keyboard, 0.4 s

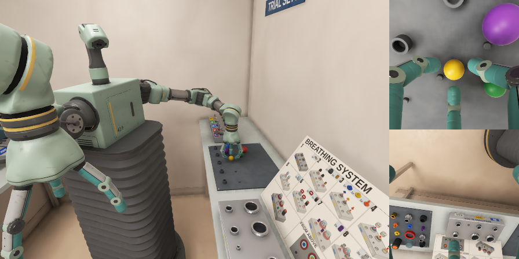R -220 246 250, 0 100 0, 31 0 95, 142, tips 0 -82 147, 71 41 147, -71 41 147. L 165 554 933, 0 100 0, 11 0 99, 39, tips 0 28 146, 24 -14 147, -24 -14 146. Base. Camera 583, -2 39 92, 100 5 0

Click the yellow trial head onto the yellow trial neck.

L> f6 x1
